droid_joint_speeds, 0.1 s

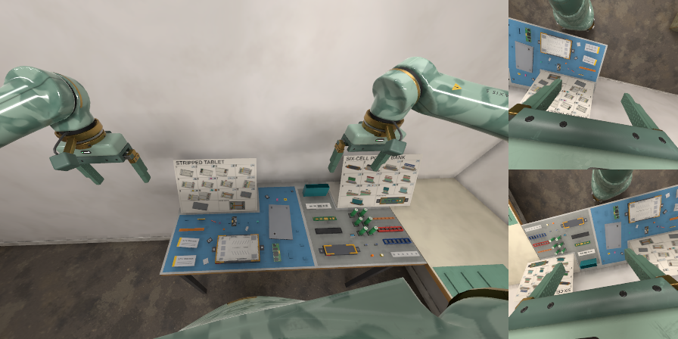R joints 94 73 -87 119 -125 117 -164, 361 -342 1341, 1 0 -100, 14 99 0, 110. L joints 84 52 -75 104 133 -125 88, 435 266 1340, -1 0 -100, 13 99 0, 110. Torso joints 629. Base. Head -11 46. Camera 91 -15 1668, 68 -13 -72, -19 -98 0

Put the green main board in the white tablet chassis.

[0.15, 0.00, -0.10, -0.01, 0.05, 0.01, -0.01, 0.00, 0.24, 0.02, -0.24, 0.00, 0.04, 0.14, -0.08, 0.00, -0.111, 0.000, 0.000, 0.00, 0.00, 0.00]
